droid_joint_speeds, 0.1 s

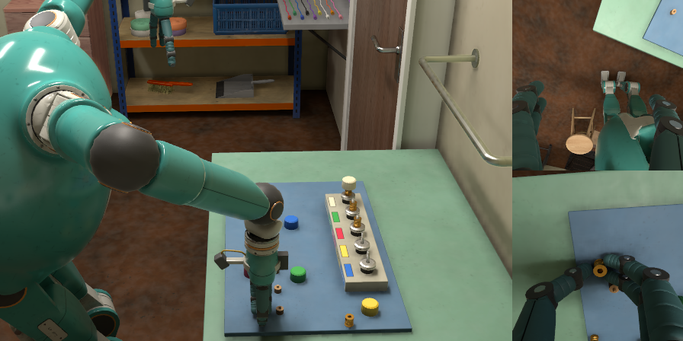R joints 77 111 -88 121 -89 55 136, 331 -463 30, 0 0 -100, 31 95 -1, 13, tips 0 -16 145, 12 15 146, -12 15 146. L joints 126 86 -69 130 -55 97 -14, 323 207 313, 0 0 -100, 0 -100 0, 126, tips 0 75 145, 12 -74 147, -12 -74 147. Torso joints 430. Base. Camera -6 -1393 880, 29 82 -49, 94 -33 0

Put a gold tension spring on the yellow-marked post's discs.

[0.00, 0.00, 0.00, 0.00, 0.00, 0.00, 0.00, 0.95, 0.000, 0.022, 0.002, 0.000, -0.022, 0.008, 0.000, -0.012, 0.009, 0.00, 0.00, 0.00, 0.00, 0.00, 0.00, 0.00, 0.00, 0.000, 0.000, 0.000, 0.000, 0.000, 0.000, 0.000, 0.000, 0.000, 0.000, 0.000, 0.000, 0.00]
